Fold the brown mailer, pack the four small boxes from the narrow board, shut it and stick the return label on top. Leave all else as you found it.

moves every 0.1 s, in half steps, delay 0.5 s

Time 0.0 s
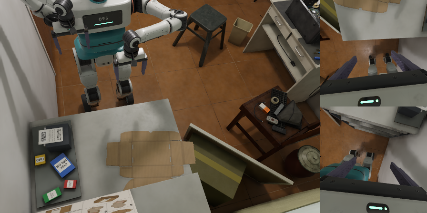C559 R421749472500600500407500464128e351666495 L493763449500600500407500464128e548708499

hold
B500500502
B500500509
B500500518
B500500526
L502500501 B500500534
B500500543
B500500550
R503500500 B500500556
L502500501 B500500562
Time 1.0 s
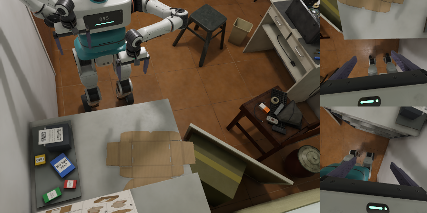C559 R424749471500600500408500460128e352666492 L497763451500600500408500460128e550708502

B500500568
B500500572
B500500576
B500500578
B500500580
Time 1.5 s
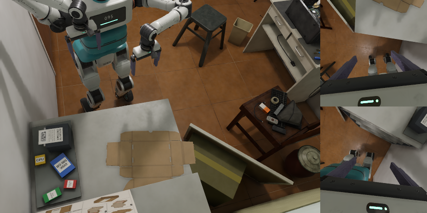C559 R438749469500600500417500444128e363666478 L513763463500600500417500444128e556708521

B500500581
B500500581
B500500579
B500500577
B500500574
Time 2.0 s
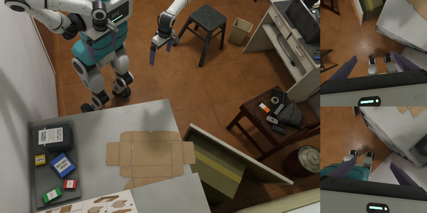C559 R460749472500600500436500423128e385666459 L534763488500600500436500423128e558708555

B500500570
B500500565
B500500560
B500500554
B500500546
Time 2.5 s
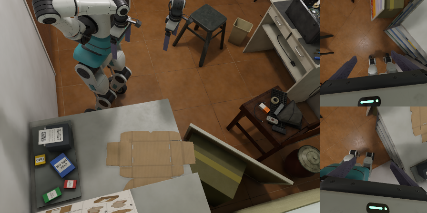C559 R481749481500600500463500407128e414666446 L547763519500600500463500407128e550708590

B500500539
R498500499 L500500497 B500500531
B500500523
B500500514
hold
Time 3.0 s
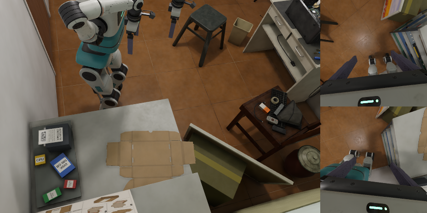C559 R495749492500600500485500401128e439666443 L550763544500600500485500401128e536708615

B506500500
B515500500
B526500500
B537500500
B546500501
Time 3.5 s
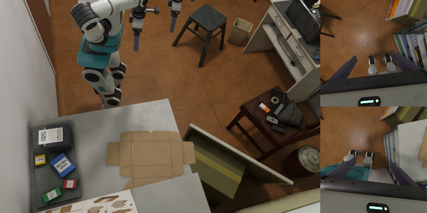C559 R499749498500600500494500400128e450666443 L550763554500600500494500400128e528708625

B553500501
B558500500
B562500500
B565500501
B566500501
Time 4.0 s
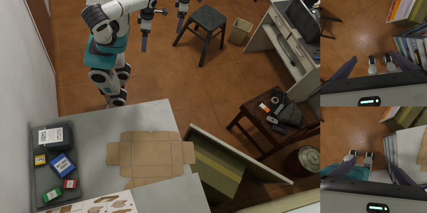C559 R512749497500600500494500400128e460666443 L563763553500600500494500400128e538708624

B564500501
B561500500
B556500500
B549500500
B541500501
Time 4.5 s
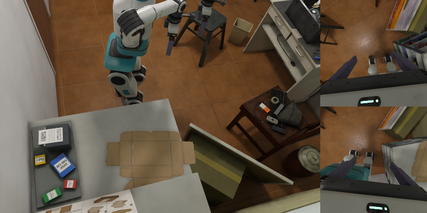C559 R546749495500600500495500400128e493666441 L597763551500600500495500400128e570708622

B533500501
B523500500
B512500500
B503500498
B499500494
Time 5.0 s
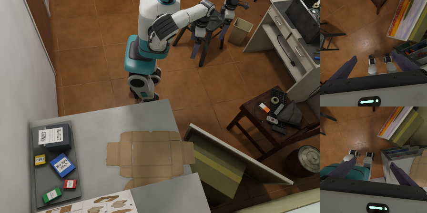C559 R578749493500600500495500400128e525666439 L628764550500600500495500400128e603708621

B499500487
B500500480
R501500498 B501500474
L500500497 B501500468
R498500499 B500500461
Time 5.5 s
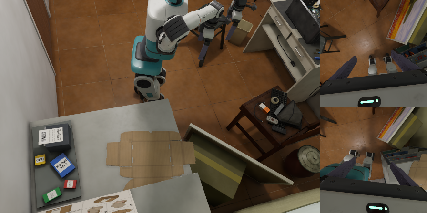C559 R585749493500600500494500400128e535666438 L636763549500600500494500400128e614708620

B500500455
B500500450
B500500445
L501500498 B500500439
B500500435
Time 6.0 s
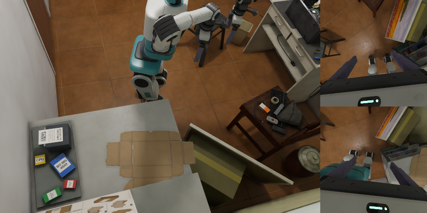C559 R581749487500600500485500401128e527666438 L636763538500600500485500401128e620708612

R498500499 B500500431
B500500428
B500500424
B500500422
B500500420
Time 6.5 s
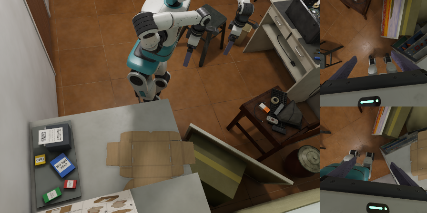C559 R568749477500600500464500407128e507666440 L633763515500600500464500407128e632708592

B500500418
B500500417
B500500417
B500500417
B500500418
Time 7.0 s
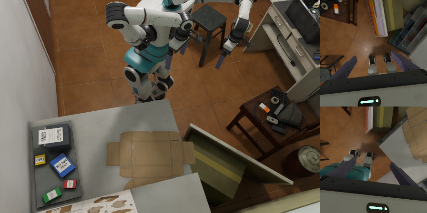C559 R548749468500600500439500421128e479666449 L622763486500600500439500421128e642708560

B500500419
B500500421
B500500423
B500500426
B500500430
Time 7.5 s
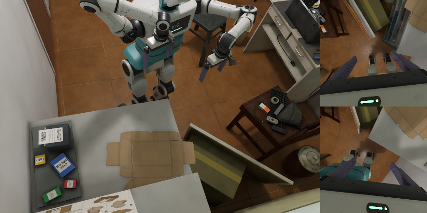C559 R524749465500600500417500444128e452666469 L599763458500600500417500444128e642708523

B500500434
B500500437
B500500442
B500500447
B500500453
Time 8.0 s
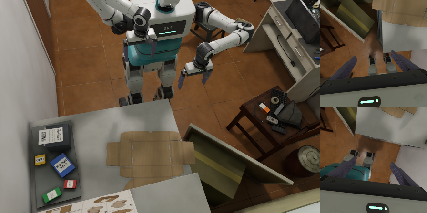C559 R501749469500600500404500471128e434666494 L572763440500600500404500471128e632708489

B500500458
L502500501 B500500464
R501500498 B500500471
B500500478
B500500484
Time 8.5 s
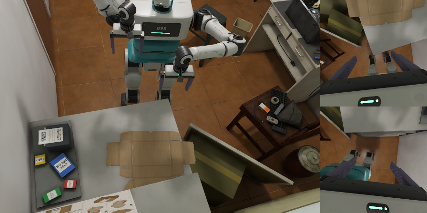C559 R486749476500600500400500493128e426666517 L548763433500600500400500493128e617708466

L503500500 B500500490
hold
hold
hold
R500506500e500506500 L500506500e500506500
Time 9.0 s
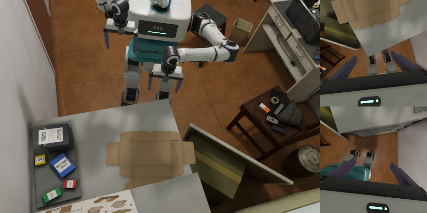C559 R479749481500600500400500505128e424666531 L535763431500600500400500505128e606708454

R500522500e500522500 L500522500e500522500
R500538500e500536500 L500538500e500538500
R500546500e498542499 L500546500e500544500
R500546500e498542499 L500546500e500542500
R500538500e499542502 L500538500e500540500
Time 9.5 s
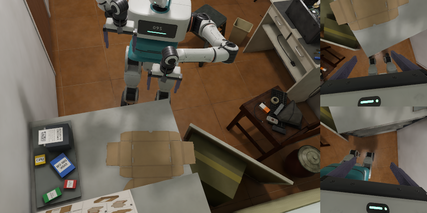C559 R478749482500600500400500506128e424666531 L535763431500600500400500505128e606708454

R500524500e500532503 L500522500e499528502
hold
hold
hold
hold
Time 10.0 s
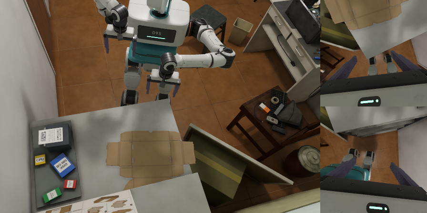C559 R478760482500600500400500506128e424675531 L535775431500600500400500505128e606718453

hold
R500500500 L500502500
R500498497498502499500
R499492492496506495500
R496486485496512492500
R495482479495518486500
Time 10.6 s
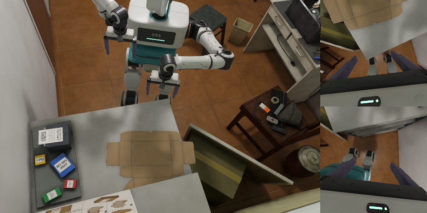C559 R478762482500600500400500506128e424679531 L535776431500600500400500505128e606721454

R493476475493522482500
R490470470491526481500
R486466465491530476500
R481462461491532471500
R475458457491536469500
R469454455493538465500
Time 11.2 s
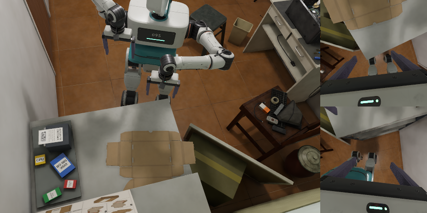C559 R477759479506600497401507514128e420682533 L535776431500600500400500505128e606721454

R463454456495540459500
R459458455497540456500
R455460453500540453500
R452466450504540451500
R452474450508536449500
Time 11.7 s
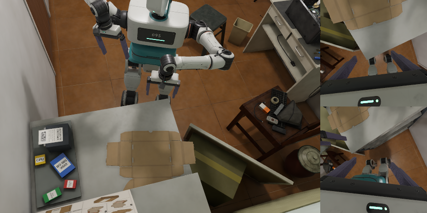C559 R473749469528595483414532540128e409692540 L535776431500600500400500505128e606721454

R456484448512532447500e465588484
R460494443516528447500e468592472
R468506439518524449500e475594460
R481518434520518453500e481592449
R496526430523512458500e491586431
